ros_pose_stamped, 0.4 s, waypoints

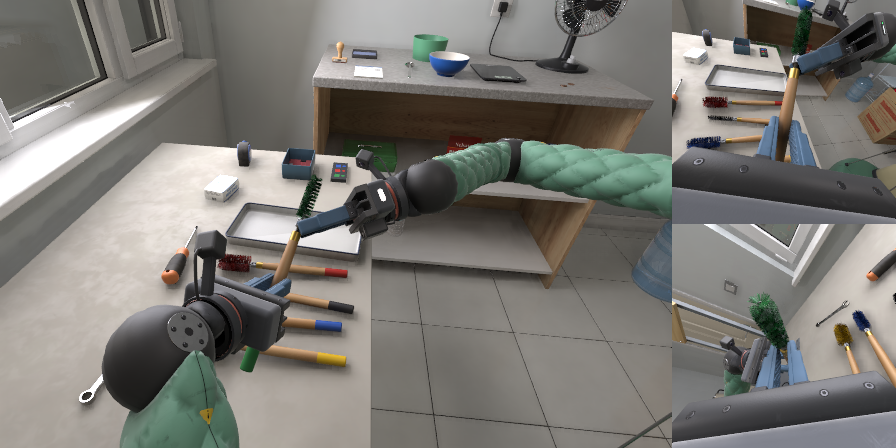R 797 -115 247, 83 54 -16, 25 -60 -76, 11. L 820 -37 199, -16 -89 -42, -98 18 1, 16. Camera 680 308 577, 14 -79 -59, -98 -20 4
right_pose: {position: {x: 0.7966, y: -0.1151, z: 0.2469}, orientation: {x: -0.753, y: 0.115, z: -0.483, w: 0.433}}
right_gripper: {position: 0.0109}
left_pose: {position: {x: 0.8204, y: -0.0369, z: 0.1991}, orientation: {x: 0.542, y: -0.646, z: 0.343, w: 0.413}}
left_gripper: {position: 0.0163}

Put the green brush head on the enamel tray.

right_pose: {position: {x: 0.8006, y: -0.1194, z: 0.2421}, orientation: {x: -0.613, y: -0.194, z: -0.583, w: 0.497}}
right_gripper: {position: 0.0000}
left_pose: {position: {x: 0.8206, y: -0.0365, z: 0.1994}, orientation: {x: 0.539, y: -0.646, z: 0.344, w: 0.416}}
left_gripper: {position: 0.0000}
